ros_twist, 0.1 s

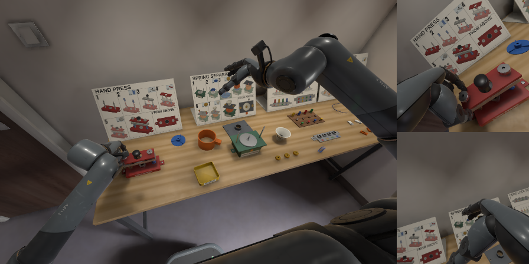R 553 -225 416, 47 60 -64, 84 -53 11, 96, tips 17 -13 122, 29 106 124, 6 107 125, -18 107 121. L 537 211 120, 1 -1 -100, -100 -5 -1, 21, tips 16 -22 123, 26 -77 126, 6 -44 75, -13 -40 66. Base. Head -14 47. Camera 129 -22 656, 66 -17 -73, -25 -97 0

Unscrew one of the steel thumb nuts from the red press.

right_twist: {linear: {x: 0.004, y: 0.003, z: 0.002}, angular: {x: 0.00, y: 0.00, z: 0.00}}
right_gripper: {position: 0.096}
right_thumb: {thumb_x: 0.000, thumb_y: 0.000, thumb_z: 0.000}
right_index: {index_x: 0.000, index_y: 0.000, index_z: 0.000}
right_middle: {middle_x: 0.000, middle_y: 0.000, middle_z: 0.000}
right_ring: {ring_x: 0.000, ring_y: 0.000, ring_z: 0.000}
left_twist: {linear: {x: -0.001, y: 0.054, z: -0.002}, angular: {x: -0.01, y: -0.02, z: 0.06}}
left_gripper: {position: 0.017}
left_thumb: {thumb_x: 0.000, thumb_y: 0.000, thumb_z: 0.000}
left_index: {index_x: 0.000, index_y: 0.021, index_z: -0.006}
left_middle: {middle_x: 0.000, middle_y: 0.000, middle_z: 0.000}
left_ring: {ring_x: 0.000, ring_y: 0.000, ring_z: 0.000}
cmd_vel: {linear: {x: 0.001, y: 0.000}, angular: {z: 0.01}}
head: {pan: 0.00, tilt: 0.00}
